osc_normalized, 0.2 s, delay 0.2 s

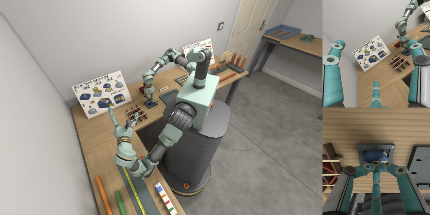R 461 -146 66, -1 0 -100, -87 -49 1, 7, tips 0 -11 145, 10 6 145, -10 6 146. L 340 321 373, 66 -75 -7, -75 -66 3, 142, tips 0 82 147, 71 -41 147, -71 -41 147. Base. Camera -97 663 979, 33 -60 -73, -89 -45 -3

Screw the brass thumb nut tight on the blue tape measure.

[0.000, 0.000, 0.000, -0.009, -0.011, -0.664, 1.00, 0.000, 0.000, 0.000, 0.000, 0.000, 0.000, 0.000, 0.000, 0.000, 0.000, 0.000, 0.000, 0.000, 0.000, 0.000, -1.00, 0.000, 0.000, 0.000, 0.000, 0.000, 0.000, 0.000, 0.000, 0.000, 0.000, 0.000, 0.000]
